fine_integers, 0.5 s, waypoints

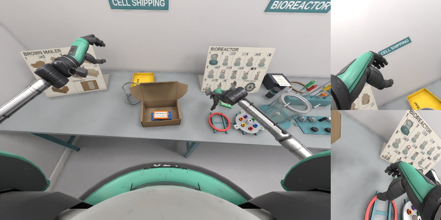R 496 -285 95, 5 4 -100, 98 -22 4, 72, tips 15 3 124, 21 90 126, 4 90 125, -13 91 121, -27 92 108. L 583 288 356, 74 -32 -59, -61 6 -79, 50, tips 15 -15 124, 21 -79 125, 4 -80 125, -12 -80 121, -28 -82 109. Base. Head 0 54. Camera 85 0 626, 56 0 -83, 0 -100 0
49639,-28550,9520,-24444,-19632,-989,7167,1533,342,12447,2120,9048,12553,443,8970,12517,-1271,9070,12149,-2744,9233,10809,58313,28758,35560,-15509,19370,-11080,4981,1493,-1457,12444,2101,-7924,12549,375,-7952,12524,-1216,-8009,12140,-2774,-8154,10938,0,0,0,-3,9482

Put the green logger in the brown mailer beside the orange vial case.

54798,-42339,7828,-26356,-17186,-874,7181,1537,356,12450,2116,9066,12551,446,8988,12519,-1267,9033,12141,-2735,9241,10836,58315,28750,35540,-15510,19370,-11073,4970,1499,-1451,12445,2095,-7896,12544,378,-7957,12519,-1213,-8026,12142,-2767,-8172,10935,-3,-9,-1,-7,9481
